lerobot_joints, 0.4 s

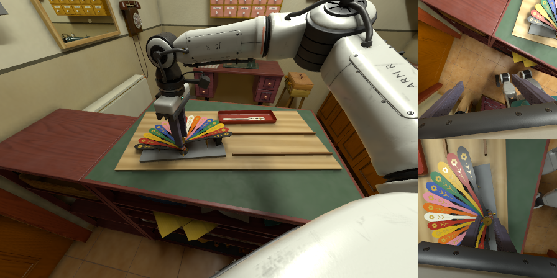R joints 112 20 -110 82 -68 82 3, 507 -91 93, 0 0 -100, -80 60 0, 34. L joints -16 133 41 98 -46 99 -147, 382 308 291, 0 0 -100, 0 -100 0, 128. Torso joints 317. Base. Head -24 44. Camera 145 -33 430, 66 -29 -69, -41 -91 0
{"right_j1.pos": 111.9, "right_j2.pos": 20.1, "right_j3.pos": -109.7, "right_j4.pos": 81.9, "right_j5.pos": -67.6, "right_j6.pos": 82.0, "right_j7.pos": 3.3, "right_grip.pos": 27, "left_j1.pos": -16.5, "left_j2.pos": 133.3, "left_j3.pos": 40.9, "left_j4.pos": 97.7, "left_j5.pos": -46.2, "left_j6.pos": 98.7, "left_j7.pos": -146.7, "left_grip.pos": 100, "t1.pos": 316.8, "forward.pos": 0.0, "left.pos": 0.0, "turn_left.pos": 0.0, "pan.pos": -23.9, "tilt.pos": 44.0}

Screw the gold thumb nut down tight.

{"right_j1.pos": 108.8, "right_j2.pos": 21.0, "right_j3.pos": -105.1, "right_j4.pos": 82.1, "right_j5.pos": -71.4, "right_j6.pos": 84.8, "right_j7.pos": -45.7, "right_grip.pos": 27, "left_j1.pos": -16.5, "left_j2.pos": 133.3, "left_j3.pos": 40.8, "left_j4.pos": 97.8, "left_j5.pos": -46.3, "left_j6.pos": 98.6, "left_j7.pos": -146.7, "left_grip.pos": 100, "t1.pos": 317.7, "forward.pos": 0.0, "left.pos": 0.0, "turn_left.pos": 0.0, "pan.pos": -23.8, "tilt.pos": 43.9}
